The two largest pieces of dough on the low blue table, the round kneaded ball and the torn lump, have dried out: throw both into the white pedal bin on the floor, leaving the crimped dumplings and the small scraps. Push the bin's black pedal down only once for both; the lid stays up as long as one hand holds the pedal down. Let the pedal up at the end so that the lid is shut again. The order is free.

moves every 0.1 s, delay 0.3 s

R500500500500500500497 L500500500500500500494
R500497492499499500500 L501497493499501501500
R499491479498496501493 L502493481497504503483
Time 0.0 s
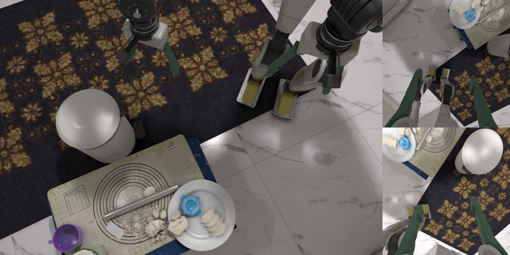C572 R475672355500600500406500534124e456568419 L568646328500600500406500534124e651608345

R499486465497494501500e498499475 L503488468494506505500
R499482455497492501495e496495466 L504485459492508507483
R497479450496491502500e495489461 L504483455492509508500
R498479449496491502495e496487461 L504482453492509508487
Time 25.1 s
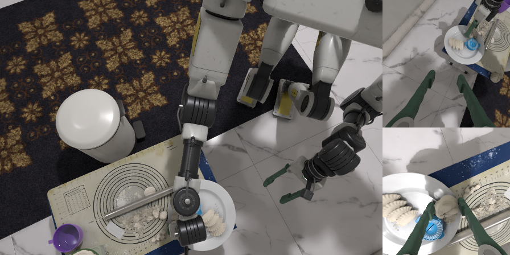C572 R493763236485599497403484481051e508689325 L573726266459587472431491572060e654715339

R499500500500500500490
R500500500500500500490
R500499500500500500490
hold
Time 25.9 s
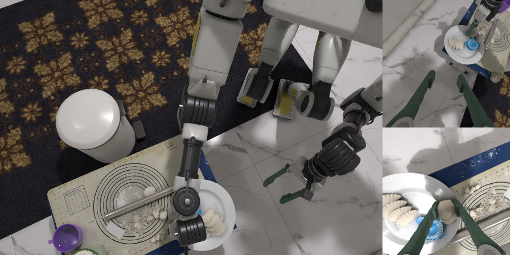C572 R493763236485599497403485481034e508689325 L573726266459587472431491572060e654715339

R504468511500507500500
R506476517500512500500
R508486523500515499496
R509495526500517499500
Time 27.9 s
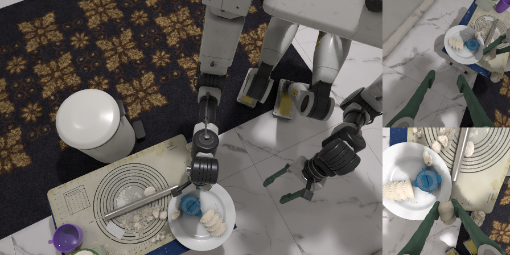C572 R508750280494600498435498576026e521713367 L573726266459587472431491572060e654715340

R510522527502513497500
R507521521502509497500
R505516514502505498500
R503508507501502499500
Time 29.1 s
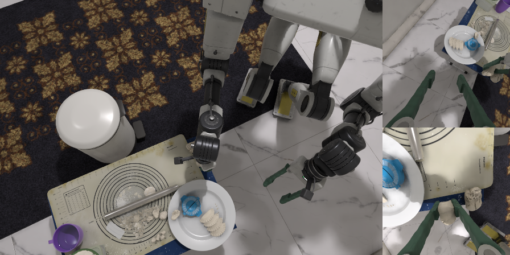C572 R515761297500600500461500592026e525715383 L573726266459587472431491572060e654715339

hold
hold
hold
hold
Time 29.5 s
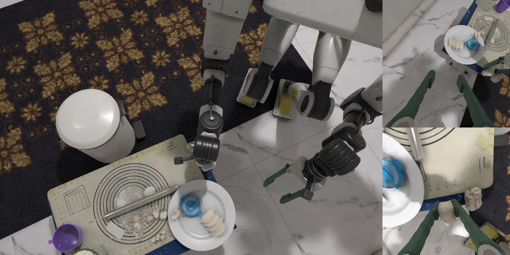C572 R515761297500600500461500592026e525715383 L573726266459587472431491572060e654715339

hold
hold
R500503500
R500508500
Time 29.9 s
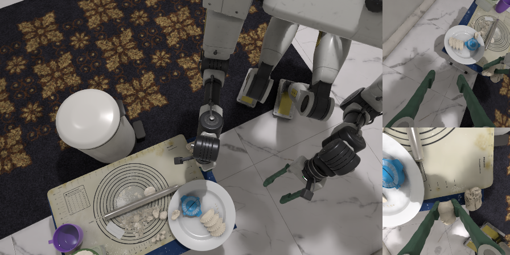C572 R515761297500600500461500592026e525715383 L573726266459587472431491572060e654715339

R500512500
R500513500
R500511500
R500508500500500500532
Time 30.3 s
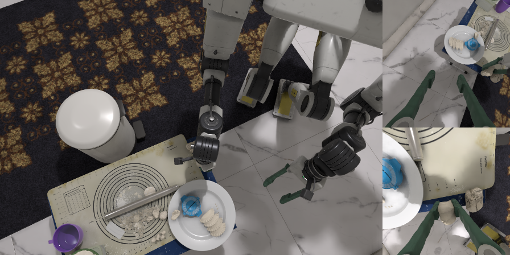C572 R514764297500600500461500592026e525715383 L573726266459587472431491572060e654715339

R500504500
hold
R500500500
hold
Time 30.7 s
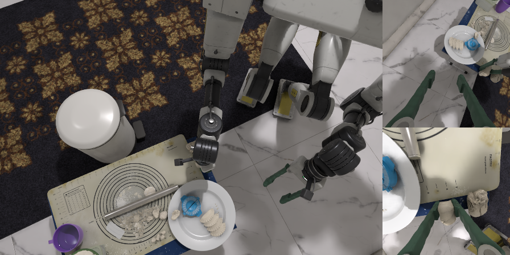C572 R514768297500600501461500592030e526715384 L573726266459587472431491572060e654715339

hold
hold
hold
hold
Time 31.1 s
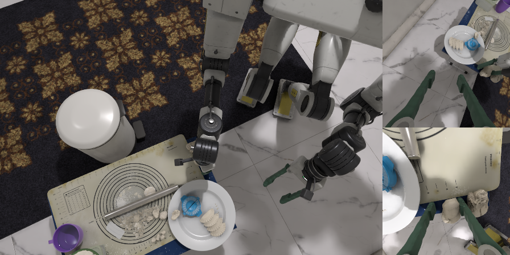C572 R515768297500600500461500592058e526715384 L573726266459587472431491572060e654715339

hold
hold
hold
hold
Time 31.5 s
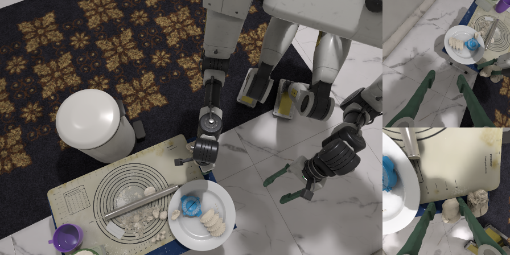C572 R514768297500600500461500592058e526715384 L573726266459587472431491572060e654715339

R501489500499500502500
R503476502498500504500
R504467506497500506500
R504464513497499507500
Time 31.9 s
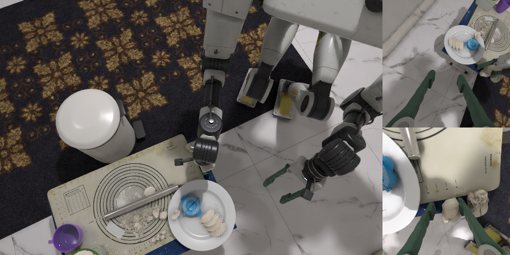C572 R515768297500600500461500592058e526715384 L573726266459587472431491572060e654715339

R503473529499498506500
R501486545500497505500
R498495553500496504500
R494500553500496504504
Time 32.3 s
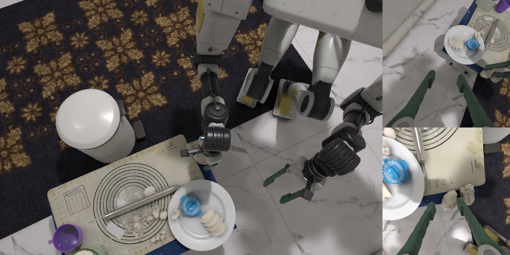C572 R516752303489599495459500591058e515714391 L573726266459587472431491572060e654715340

R487505550500497505500
R478509547499499506508
R470514542498500507500
R465517537498501508513
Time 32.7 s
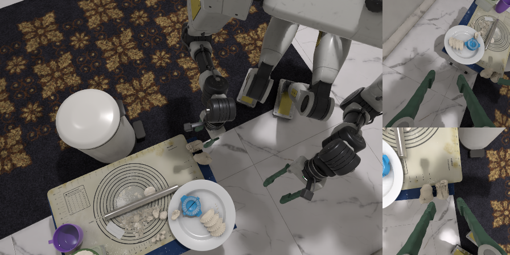C572 R515751323483598494455498589058e508711409 L573726266459587472431491572060e654715340

R463518532498501508500e456464530
R464518529497501507514e456462522
R470515524497501506500e459466510
R477512518498501504500e459470496
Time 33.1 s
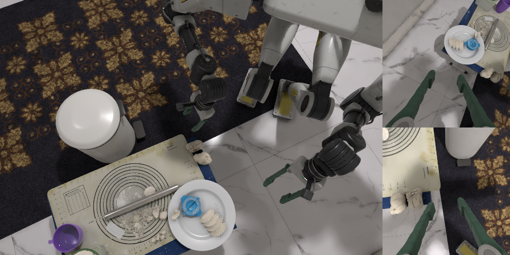C572 R499759343471595490456495590071e486694432 L573726266459587472431491572060e654715340

R481511514499501503500e457471485
R483511513499501503508e456471473
R485510512499501502500e465475473
R489508508
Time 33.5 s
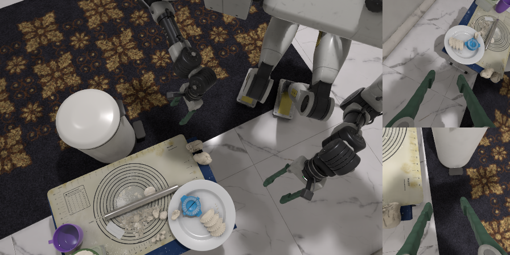C572 R488764351463592487457495590076e464679430 L573726266459587472431491572060e654715339

R494509506500501500500
R493509505
R491508504e482485478
R492508506500500500500e482483474
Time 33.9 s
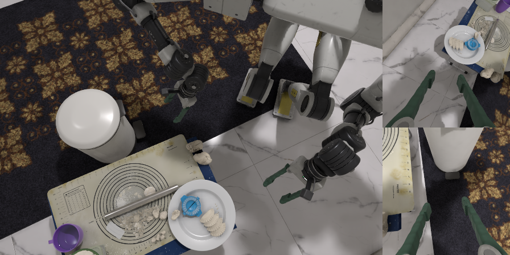C572 R482768355460591487459495591084e452670418 L573726266459587471431491572060e654715339

R490507505500501501500e483484476
R491507506e489488483
R490507506500501500511e490488486
R481516505e493489490
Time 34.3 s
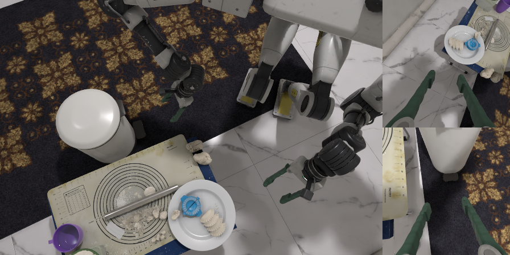C572 R479770356459590486459495591084e446665410 L573726266459587471431491572060e654715339

R469529504499502499522
R464536500499503497500
R464538494499503496522
R465539491500503495500
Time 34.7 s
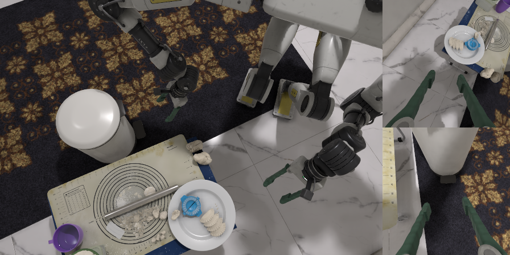C572 R472776359459590487461495592090e442660403 L573726266459587472431491572060e654715339

R466539491500503494510e503510489
R472533493500503495500
R478524495500502496500
R488513497
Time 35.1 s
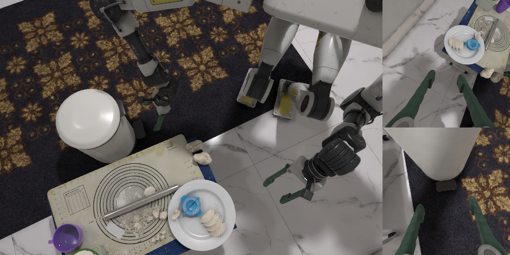C572 R454796356465593488466499594124e443663401 L573726266459587472431491572060e654715339

R495504499
hold
hold
hold
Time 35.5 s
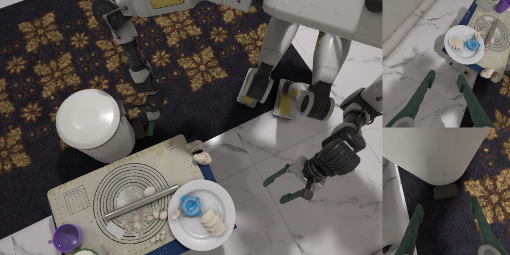C572 R448803354468594489467500594124e444665399 L573726266459587472431491572060e654715339

hold
hold
hold
hold
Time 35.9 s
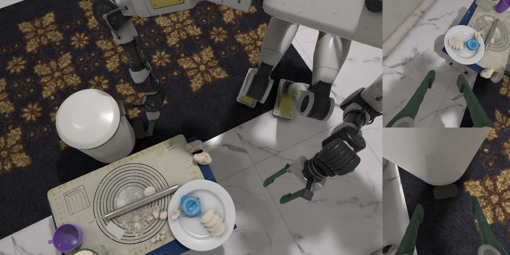C572 R448803354468594489467500594124e444665399 L573726266459587472431491572060e654715339

hold
hold
hold
hold
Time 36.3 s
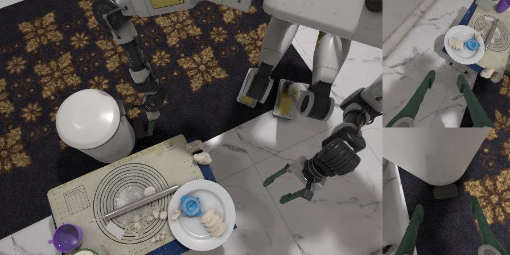C572 R448803354468594489467500594124e444665399 L573726266459587472431491572060e654715339

hold
hold
hold
hold
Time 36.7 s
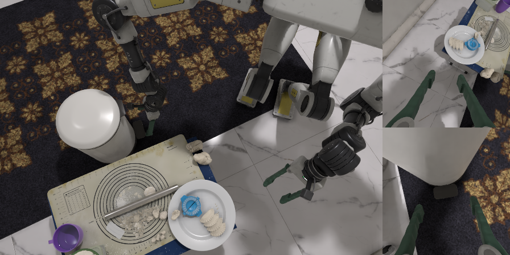C572 R448803354468594489467500594124e444665399 L573726266459587472431491572060e654715339

hold
hold
hold
hold
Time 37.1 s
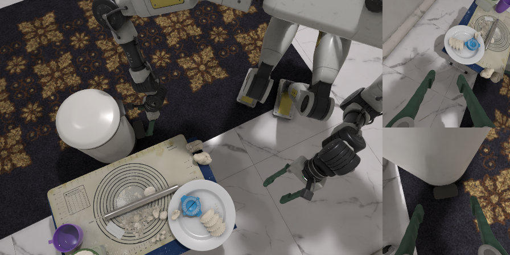C572 R448803354468594489467500594124e444665399 L573726266459587472431491572060e654715339

hold
hold
hold
hold
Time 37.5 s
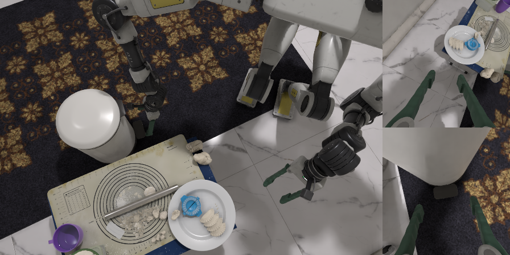C572 R448803354468594489467500594124e444665399 L573726266459587472431491572060e654715339

hold
hold
hold
hold
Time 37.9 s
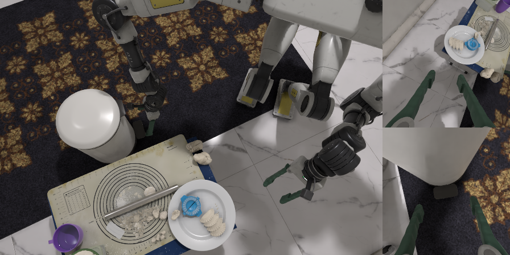C572 R448803354468594489467500594124e444665399 L573726266459587472431491572060e654715339

hold
hold
hold
hold
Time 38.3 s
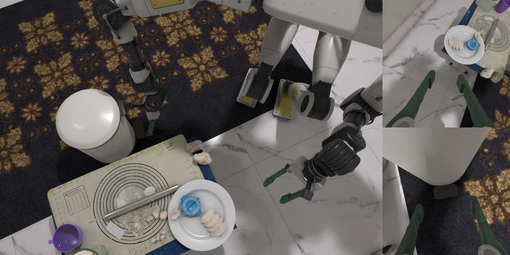C572 R448803354468594489467500594124e444665399 L573726266459587472431491572060e654715339

hold
hold
hold
hold
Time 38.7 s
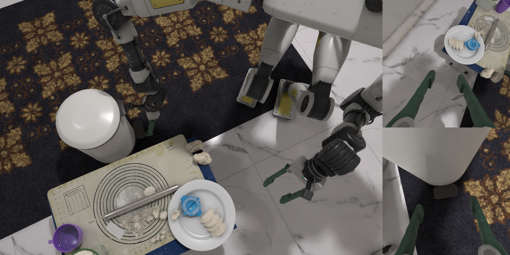C572 R448803354468594489467500594124e444665399 L573726266459587472431491572060e654715339

hold
hold
hold
hold
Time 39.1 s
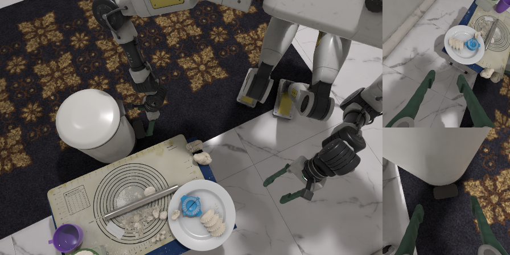C572 R448803354468594489467500594124e444665399 L573726266459587472431491572060e654715339

hold
hold
hold
hold
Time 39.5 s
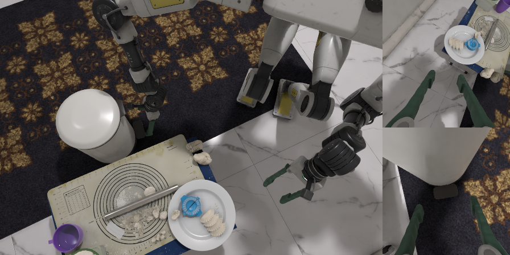C572 R448803354468594489467500594124e444665399 L573726266459587472431491572060e654715339

hold
hold
hold
hold
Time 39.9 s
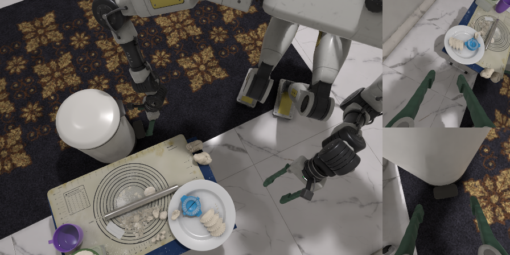C572 R448803354468594489467500594124e444665399 L573726266459587472431491572060e654715339

hold
hold
Re503504507
R500501500e505506513
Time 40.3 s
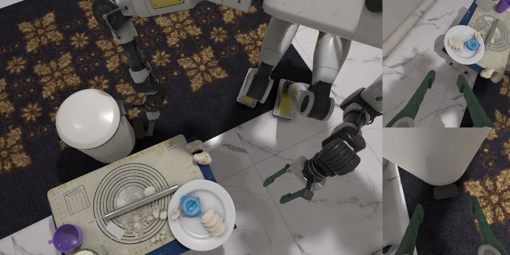C572 R448803354468594489467500594124e444665399 L573726266459587472431491572060e654715339

Re506506514
Re506506513
Re506506514
R501500500e506505514
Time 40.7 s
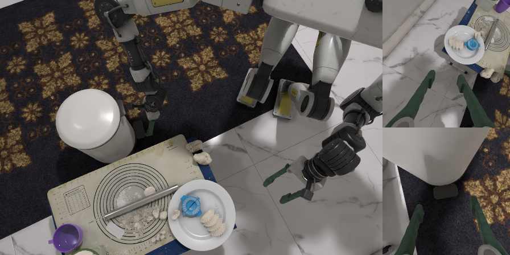C572 R448803354468594489467500594124e445666402 L573726266459587472431491572060e654715339

Re507506513
Re508507514
Re509508514
Re509507514
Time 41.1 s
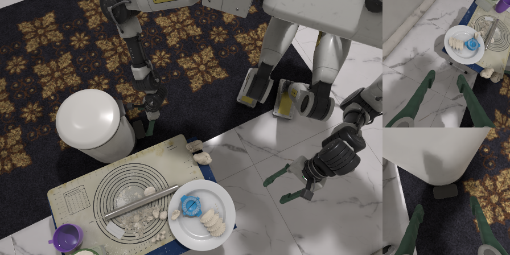C572 R448803354468594489467500594124e449670409 L573726266459587472431491572060e654715339

Re510508514
Re511508514
Re512508514
Re513509514
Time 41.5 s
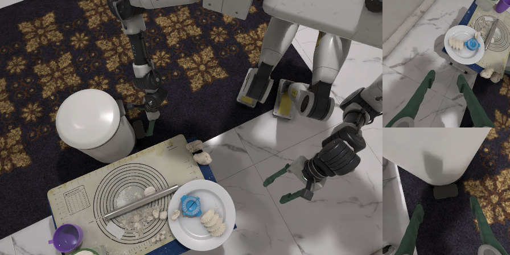C572 R448803354468594489467500594124e453673415 L573726266459587472431491572060e654715339

Re513509514
Re514510514
Re516511513
Re517511513
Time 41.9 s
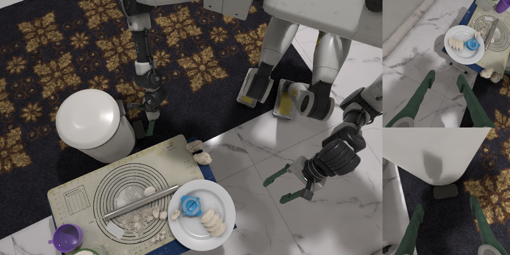C572 R448803354468594489467500594124e457676419 L573726266459587472431491572060e654715340

Re519512513
Re520512512
Re520512511
Re521513510
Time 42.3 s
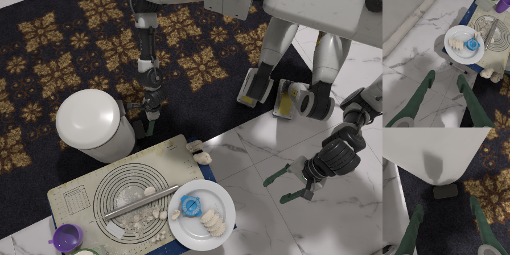C572 R448803354468594489467500594124e466682426 L573726266459587472431491572060e654715339

R500500500e523513510
R500500501e518510507
hold
hold
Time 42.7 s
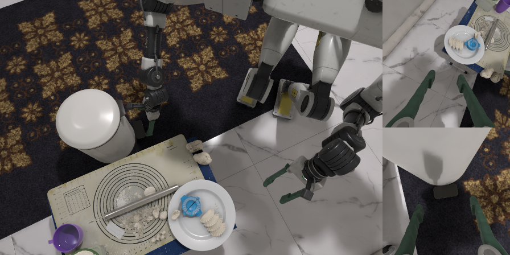C572 R448803354468594489467500594124e472686430 L573726266459587472431491572060e654715339

hold
hold
hold
hold
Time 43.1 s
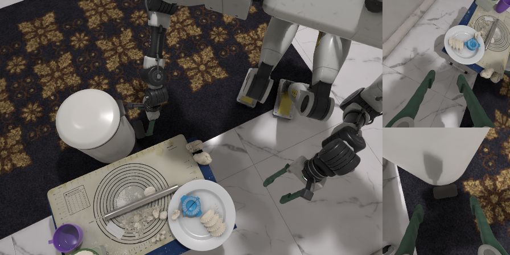C572 R448803354468594489467500594124e477688432 L573726266459587472431491572060e654715339

hold
hold
hold
hold
